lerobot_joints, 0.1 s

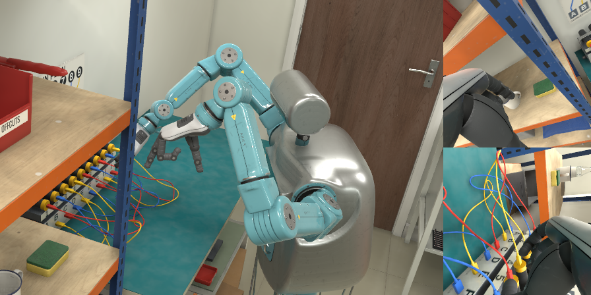R joints -33 143 22 103 -23 4 92, 616 -240 963, 58 -18 -80, 26 97 -3, 24, tips 17 20 107, 17 75 108, 6 44 74. L joints 130 49 -59 91 85 -115 39, 475 300 1273, 0 0 -100, -100 0 0, 72, tips 15 12 123, 16 -105 124, 6 -44 74. Torso joints 231. Base. Camera 565 1471 1938, -14 -88 -46, -99 9 14
{"right_j1.pos": -33.2, "right_j2.pos": 142.7, "right_j3.pos": 21.9, "right_j4.pos": 103.4, "right_j5.pos": -23.3, "right_j6.pos": 4.1, "right_j7.pos": 92.2, "right_grip.pos": 25, "right_thumb_x.pos": 16.6, "right_thumb_y.pos": 20.5, "right_thumb_z.pos": 106.5, "right_index_x.pos": 16.7, "right_index_y.pos": 74.7, "right_index_z.pos": 107.9, "right_middle_x.pos": 6.0, "right_middle_y.pos": 43.8, "right_middle_z.pos": 74.0, "left_j1.pos": 130.2, "left_j2.pos": 49.3, "left_j3.pos": -58.6, "left_j4.pos": 91.1, "left_j5.pos": 85.0, "left_j6.pos": -115.3, "left_j7.pos": 39.3, "left_grip.pos": 75, "left_thumb_x.pos": 15.2, "left_thumb_y.pos": 12.3, "left_thumb_z.pos": 123.0, "left_index_x.pos": 15.5, "left_index_y.pos": -105.4, "left_index_z.pos": 123.8, "left_middle_x.pos": 6.1, "left_middle_y.pos": -43.8, "left_middle_z.pos": 74.3, "t1.pos": 231.2, "forward.pos": 0.0, "left.pos": 0.0, "turn_left.pos": 0.0}

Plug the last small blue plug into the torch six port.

{"right_j1.pos": -31.6, "right_j2.pos": 132.1, "right_j3.pos": 26.9, "right_j4.pos": 109.8, "right_j5.pos": -34.2, "right_j6.pos": 13.0, "right_j7.pos": 90.1, "right_grip.pos": 28, "right_thumb_x.pos": 16.3, "right_thumb_y.pos": 17.4, "right_thumb_z.pos": 106.5, "right_index_x.pos": 16.6, "right_index_y.pos": 76.3, "right_index_z.pos": 108.1, "right_middle_x.pos": 5.7, "right_middle_y.pos": 43.2, "right_middle_z.pos": 73.6, "left_j1.pos": 130.2, "left_j2.pos": 49.3, "left_j3.pos": -58.6, "left_j4.pos": 91.1, "left_j5.pos": 85.0, "left_j6.pos": -115.3, "left_j7.pos": 39.3, "left_grip.pos": 75, "left_thumb_x.pos": 15.2, "left_thumb_y.pos": 12.0, "left_thumb_z.pos": 123.1, "left_index_x.pos": 15.9, "left_index_y.pos": -105.7, "left_index_z.pos": 124.2, "left_middle_x.pos": 6.1, "left_middle_y.pos": -43.8, "left_middle_z.pos": 74.2, "t1.pos": 231.1, "forward.pos": 0.1, "left.pos": 0.0, "turn_left.pos": 0.0}
